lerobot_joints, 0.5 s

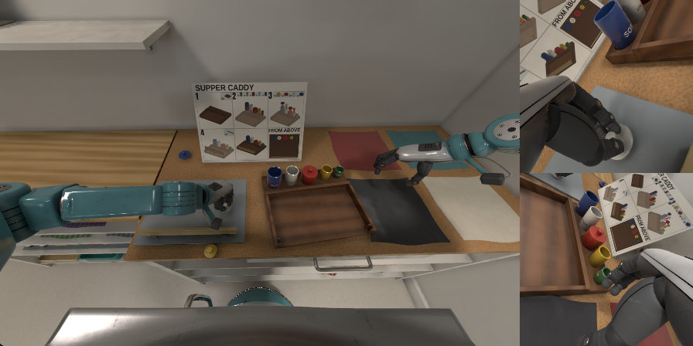R joints 77 81 -80 96 115 -55 -52, 455 -398 944, 0 0 -100, 57 82 0, 68, tips 15 5 124, 21 88 125, 4 88 125. L joints 67 46 -94 124 24 -63 67, 416 114 836, 0 0 -100, -90 43 0, 6, tips 15 -33 124, 22 -53 126, 4 -56 125. Torso joints 308. Base. Head 0 52. Camera 143 0 1356, 62 0 -79, 0 -100 0
{"right_j1.pos": 77.4, "right_j2.pos": 81.3, "right_j3.pos": -80.2, "right_j4.pos": 96.1, "right_j5.pos": 114.6, "right_j6.pos": -54.5, "right_j7.pos": -51.6, "right_grip.pos": 71, "right_thumb_x.pos": 15.4, "right_thumb_y.pos": 4.6, "right_thumb_z.pos": 124.5, "right_index_x.pos": 21.1, "right_index_y.pos": 87.8, "right_index_z.pos": 125.3, "right_middle_x.pos": 3.9, "right_middle_y.pos": 88.2, "right_middle_z.pos": 125.5, "left_j1.pos": 67.1, "left_j2.pos": 46.0, "left_j3.pos": -94.2, "left_j4.pos": 123.8, "left_j5.pos": 23.9, "left_j6.pos": -62.7, "left_j7.pos": 67.1, "left_grip.pos": 7, "left_thumb_x.pos": 14.6, "left_thumb_y.pos": -33.1, "left_thumb_z.pos": 124.3, "left_index_x.pos": 22.0, "left_index_y.pos": -53.4, "left_index_z.pos": 125.6, "left_middle_x.pos": 4.0, "left_middle_y.pos": -55.6, "left_middle_z.pos": 125.2, "t1.pos": 308.0, "forward.pos": 0.0, "left.pos": 0.0, "turn_left.pos": 0.0, "pan.pos": 0.1, "tilt.pos": 52.0}

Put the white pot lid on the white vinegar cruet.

{"right_j1.pos": 77.4, "right_j2.pos": 81.3, "right_j3.pos": -80.2, "right_j4.pos": 96.1, "right_j5.pos": 114.6, "right_j6.pos": -54.5, "right_j7.pos": -51.6, "right_grip.pos": 72, "right_thumb_x.pos": 15.5, "right_thumb_y.pos": 4.1, "right_thumb_z.pos": 124.4, "right_index_x.pos": 21.0, "right_index_y.pos": 87.7, "right_index_z.pos": 125.2, "right_middle_x.pos": 3.9, "right_middle_y.pos": 88.9, "right_middle_z.pos": 125.4, "left_j1.pos": 71.1, "left_j2.pos": 46.9, "left_j3.pos": -93.8, "left_j4.pos": 126.9, "left_j5.pos": 28.0, "left_j6.pos": -65.0, "left_j7.pos": 66.9, "left_grip.pos": 0, "left_thumb_x.pos": 17.6, "left_thumb_y.pos": -51.1, "left_thumb_z.pos": 118.3, "left_index_x.pos": 20.0, "left_index_y.pos": -41.4, "left_index_z.pos": 120.6, "left_middle_x.pos": 3.9, "left_middle_y.pos": -49.8, "left_middle_z.pos": 122.4, "t1.pos": 308.1, "forward.pos": -0.2, "left.pos": 0.0, "turn_left.pos": 0.0, "pan.pos": 0.0, "tilt.pos": 52.0}
